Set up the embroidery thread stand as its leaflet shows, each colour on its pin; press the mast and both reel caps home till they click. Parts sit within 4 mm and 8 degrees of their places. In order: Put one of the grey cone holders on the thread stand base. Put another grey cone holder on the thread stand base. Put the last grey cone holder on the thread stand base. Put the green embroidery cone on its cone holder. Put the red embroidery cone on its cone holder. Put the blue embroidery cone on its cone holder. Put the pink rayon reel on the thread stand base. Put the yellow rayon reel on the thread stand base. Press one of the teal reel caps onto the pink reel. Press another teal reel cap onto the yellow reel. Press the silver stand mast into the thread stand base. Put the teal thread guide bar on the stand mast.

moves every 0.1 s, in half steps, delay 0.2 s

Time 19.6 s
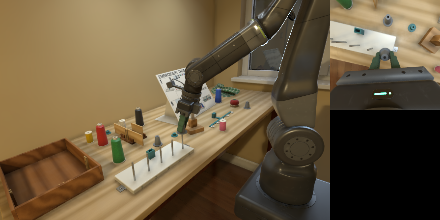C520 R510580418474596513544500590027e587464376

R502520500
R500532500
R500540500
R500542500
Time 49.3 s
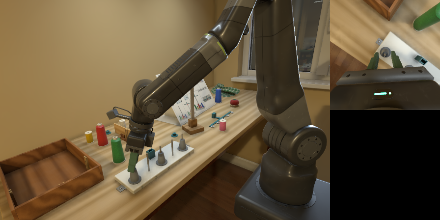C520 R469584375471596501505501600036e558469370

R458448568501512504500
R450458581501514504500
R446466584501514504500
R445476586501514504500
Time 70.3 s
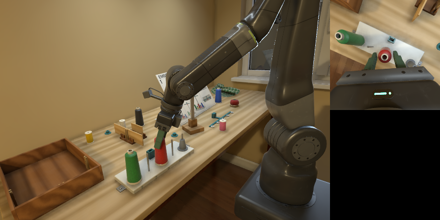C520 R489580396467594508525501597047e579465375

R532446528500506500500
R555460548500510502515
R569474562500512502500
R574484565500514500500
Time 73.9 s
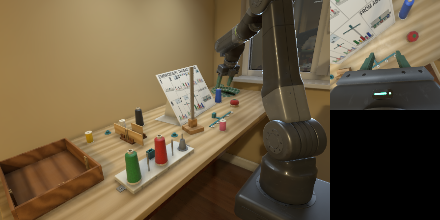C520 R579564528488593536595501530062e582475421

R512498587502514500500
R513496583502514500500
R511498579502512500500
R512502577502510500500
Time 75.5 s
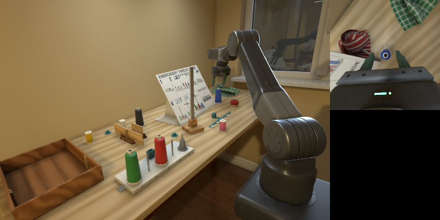C520 R586575574497592539600500506062e580506460

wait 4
R499496496
hold
R501496496
hold
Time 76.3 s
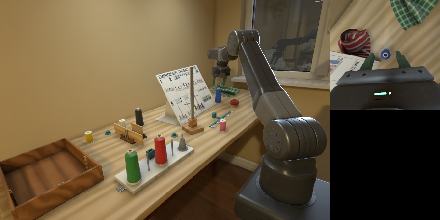C520 R586574574497592539600500507062e580505460

hold
R501506496
R501516496
R500532498
R500544498
R500544498
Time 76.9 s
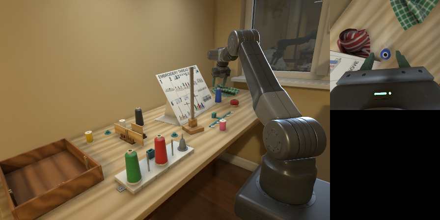C520 R586577574497592539600500507062e580506460

R501532496
R501520496
R500510498
hold
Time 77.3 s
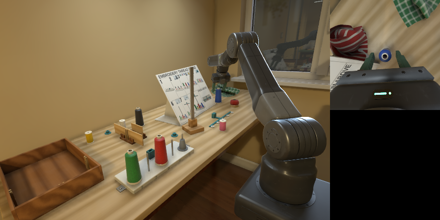C520 R586586574497592539600500507062e580508461

hold
R499498496500500498460
R499498496500500498460
R500498498500500500460
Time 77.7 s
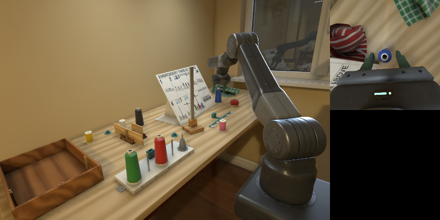C520 R586587574497592539600500507062e580508462

hold
R500498498500500500460
R498498498500500500490
R498498498500500500490
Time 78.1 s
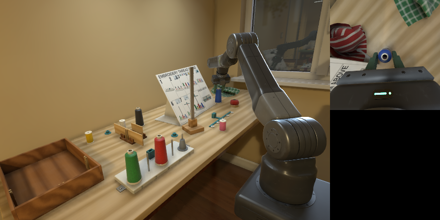C520 R586587574498592539600500507037e580508462

R501498496500500500490
hold
hold
R500498498
hold
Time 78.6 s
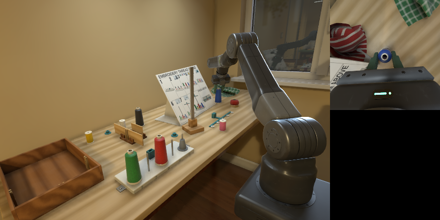C520 R586587574498592539600500507037e580508462

hold
R500480498
R499460494502496500500
R495434481502490500500
R491418466500486500500
R486422447500484500500
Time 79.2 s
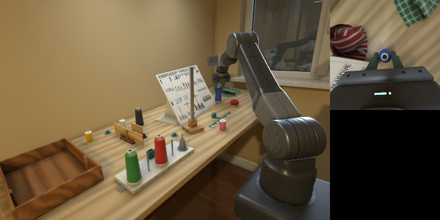C520 R586582573497592539600500509037e580504459

R481438430500482500500
R479454419500482500500
R477468417500480500500
R475480415500480500500
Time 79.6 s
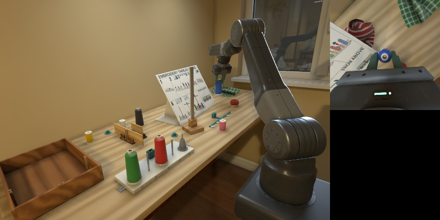C520 R582567561492592539598500521037e581491446

R476486411498478500500
R477488407498476500500
R475490403500476500500
R472492398500474500500
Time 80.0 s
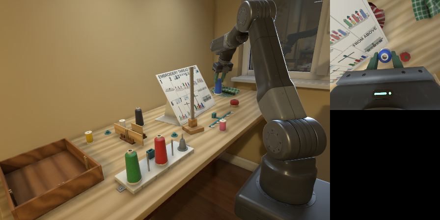C520 R577563542486592537593499537037e581480430

R469492396498472500500
R467492395498470500500
R465492395500470500500
R462492397500470500500
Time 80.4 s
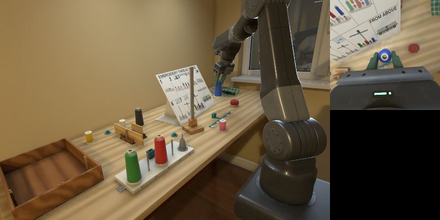C520 R571562521479592534584499554037e582471413

R460490398498470500500
R456492399498468502500
R454492399498468500500
R451492401500470500500
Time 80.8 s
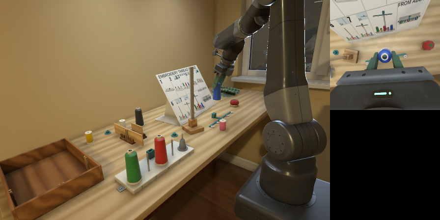C520 R561560496471592527567499574037e584466396

R449492402500470500500
R447492404498468500500
R442492407498470502500
R442492411500472502500
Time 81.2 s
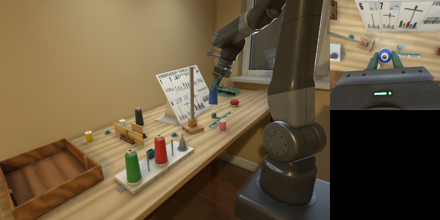C520 R552559477467592521551499586037e587465380

R443492414500472500500
R444492420498474500500
R445492428498476500500
R448494433500478502500
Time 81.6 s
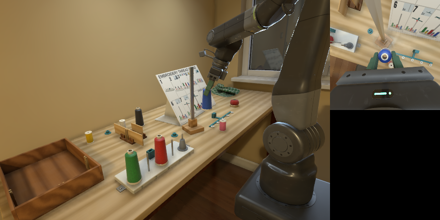C520 R540558458463592513532499595037e592465370

R450494435500480502500
R452492437500482500500
R451494439498484500500
R453496442498484502500
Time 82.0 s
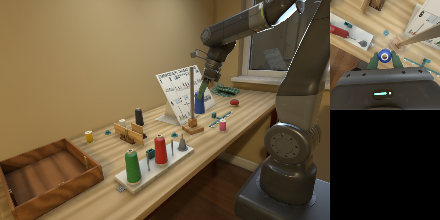C520 R529557443461592507516499599037e598465366

R455498442500484502500
R455500442500486500500
R456504444500488500500
R458512447500488502500
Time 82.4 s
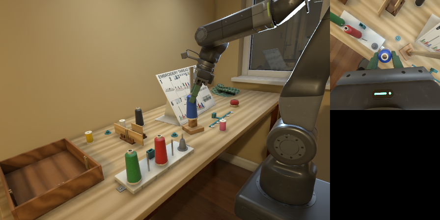C520 R519556430461592503504499600037e602466367

R461518451498488502500
R473524465498490500500
R485526481
R495520493500498500500
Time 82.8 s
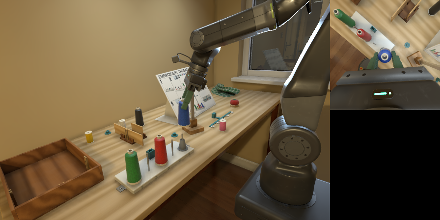C520 R511559419461592499496499600037e601465370

R498512500
R500506500
hold
hold
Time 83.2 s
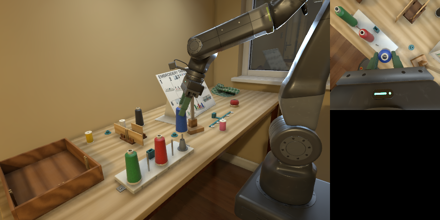C520 R510563417461592498494499600037e599465371

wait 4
R502502502
R501502504
hold
hold
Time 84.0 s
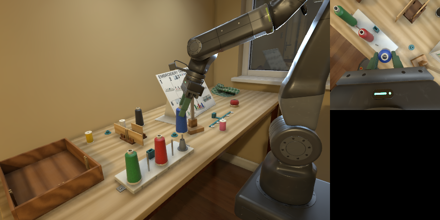C520 R510564418461592498494499600037e599465371

hold
R500504498
R502510498
R502518500
R502524500
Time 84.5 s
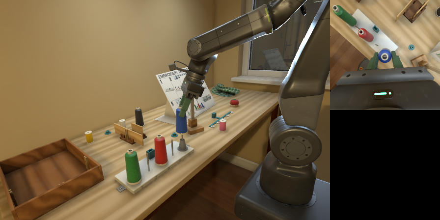C520 R510565417461592498494499600037e598465371

R500526500
R500528500
R500534500
R500536500
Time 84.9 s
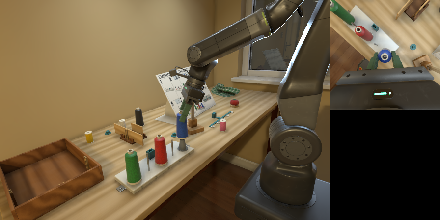C520 R510571418461592498494499600037e595465373

R500536500
R500536500
R500530500
R502522500
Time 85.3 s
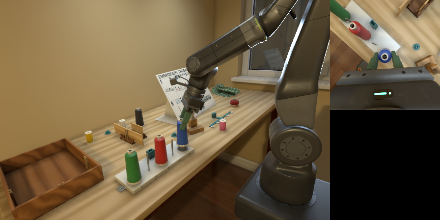C520 R510579418461592498494499600037e589464375

R502512500
hold
hold
R500500500
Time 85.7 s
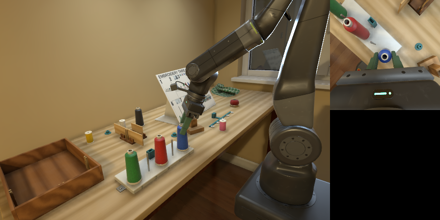C520 R510582418461592498494499600037e586464377

hold
hold
hold
R500500500500500500510
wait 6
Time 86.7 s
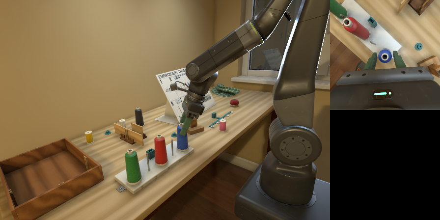C520 R510582418461592498494499600047e586464377

hold
R502484500
R502462500
R502434502500506500500
R507414507498514500509
R523414520498524498500
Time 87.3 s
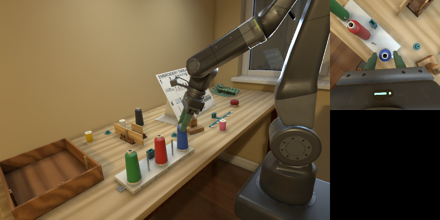C520 R510574418461592499496499600047e593465374

R539428535500532498500
R549450545500536498500
R556472552499536496500
R558490552499536496500
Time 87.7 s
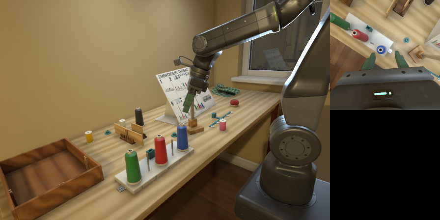C520 R518558424462592507518500598056e605466367

R558500552499538496500
R559506550499538496500
R557512550499536496500
R555514548498536498500
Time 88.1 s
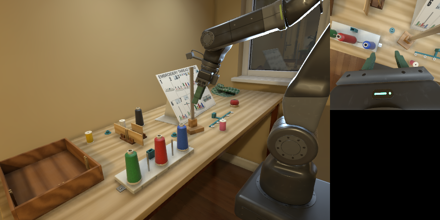C520 R530557436468594515544501590056e605467363

R553516547498538498500
R555518546499538496500
R555520546499536496500
R555526546498536498500
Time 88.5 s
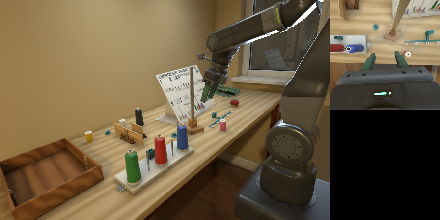C520 R542560446475594521567501574056e601466362

R553532545498538498500
R553542545498538498500
R552552543499538496500
R543568535498536498500
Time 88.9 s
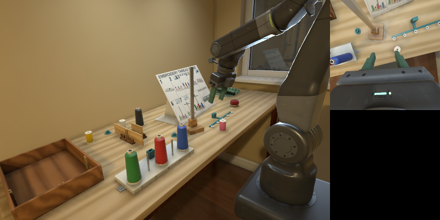C520 R554567456482595526585501552056e595465366

R534578528498534498500
R521574518498526498500
R509562506500516498500
R502540500
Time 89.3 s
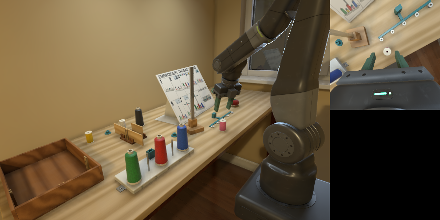C520 R562582462491596527595501530056e586465380

R500520498500502500500
R500508498
hold
hold
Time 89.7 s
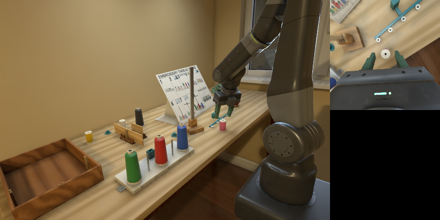C520 R562588462492596528596501527056e584465384

hold
R500508500
R500520500
R500530498
R500532498502500500500
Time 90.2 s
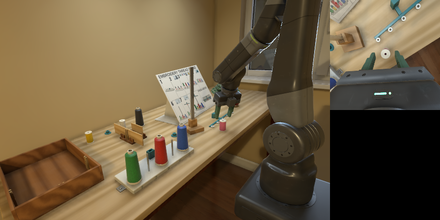C520 R562589462492596528596501527056e583465386

R500524500
R500516500
hold
hold
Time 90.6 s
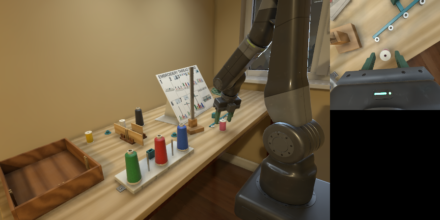C520 R562595462492596528596500527056e580466391

hold
R500500498500500500460
R500500498500500500460
R500498500500500500460
hold
R500500500500500500460
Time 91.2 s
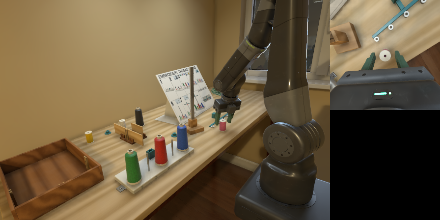C520 R562596462492596528596500527056e580466391

R500500498500500500490
R500500498500500500490
R498500500500500500490
hold
R500500500
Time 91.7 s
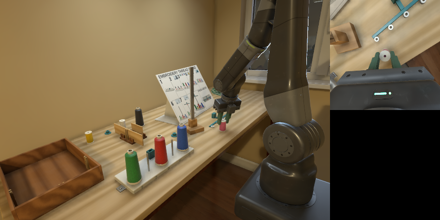C520 R562596462492596528596500527030e580466391

hold
hold
hold
R500490498
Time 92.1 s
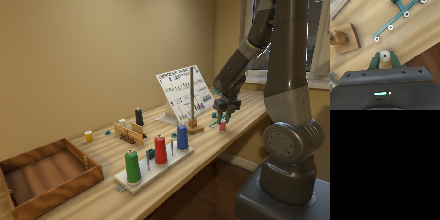C520 R562596462492596528596500527030e580466391

R497474495500498500500
R482454485500488500500
R466440472500478498500
R450436457500470500500
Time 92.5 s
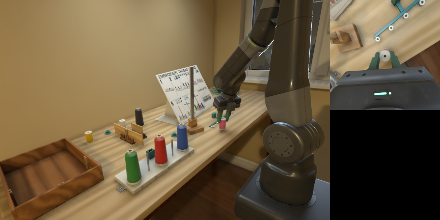C520 R560589460490596528594500533030e583465385

R439438450500464500500
R438446447498462500500
R439452450498462500500
R441458452498462502500
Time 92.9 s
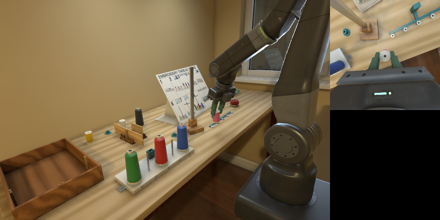C520 R549577451485596525585499553030e592465371

R443460452498462502500
R443462452500462500500
R445462452500462500500
R447462455498462502500
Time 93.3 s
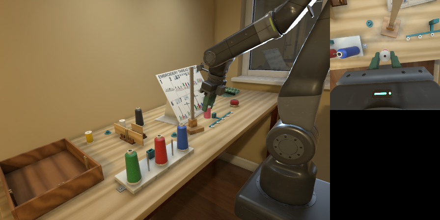C520 R537568440479596520566499575030e600465367

R447464455498462502500
R447464455500462500500
R447464455500462500500
R445464454498462500500
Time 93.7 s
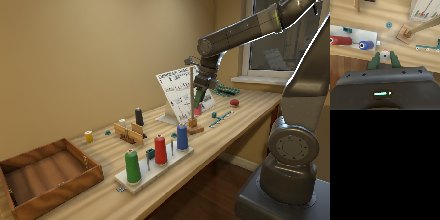C520 R525560430474596513543499590030e604466367

R445466452498462500500
R441472450500462502500
R440480448500464502500
R440500448498464500500
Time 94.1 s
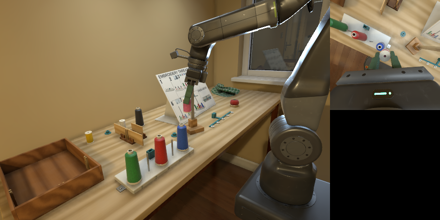C520 R513553420471596505515499599030e604466370

R443524450498464500500
R454556460500466502500
R468580472500468502500
R484580485500472500500
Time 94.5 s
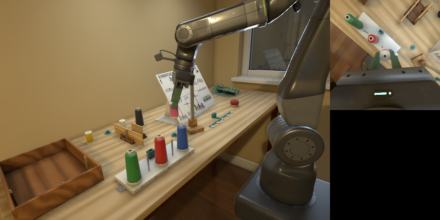C520 R501557409471596497489499599030e595465374

R495566493500480500500
R500542498
R502522500500498500500
hold
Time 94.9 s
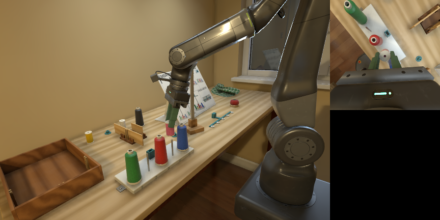C520 R499572407472596493474499596030e585465376

hold
hold
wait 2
R504504501500500502500
R504506501
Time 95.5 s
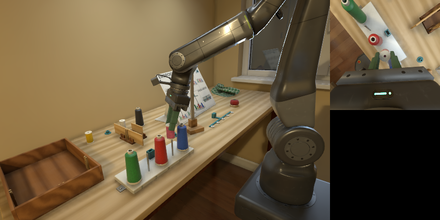C520 R499573407472596493474500596030e585465377

R504506501
R502506500
R502508500
R500512498
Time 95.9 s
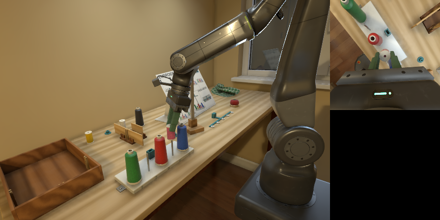C520 R500574407471595493474499596030e584465377

R500522498
R500530500
R500538502
R500542500
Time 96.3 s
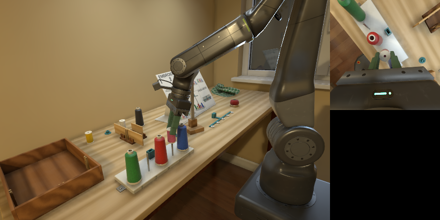C520 R500579407471595493474500596030e581465378

R500544500
R500540500
R500536500
R500528500
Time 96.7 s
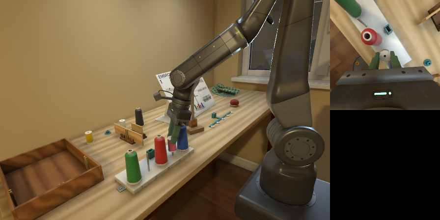C520 R500588407471595493474500596030e574466380

hold
R500504500
hold
hold
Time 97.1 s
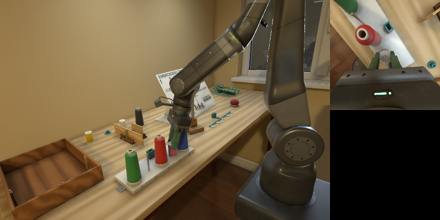C520 R500592407471595493474499596030e570466380

R500500500
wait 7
R500500500500500500511
hold
hold
hold
hold
R502500500
